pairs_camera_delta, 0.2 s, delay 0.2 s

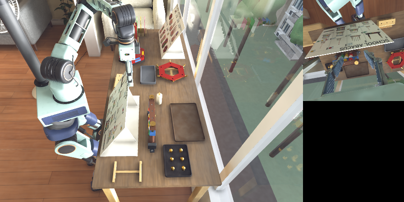R -99 -115 875, -1 66 75, -10 -75 65, 80. Base. Camera 921, 2 -66 -75

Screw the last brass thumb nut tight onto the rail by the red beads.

position x=-35 y=-14 z=-17 rotation rx=-0.1 ry=-0.5 rz=+0.3 grip=+1
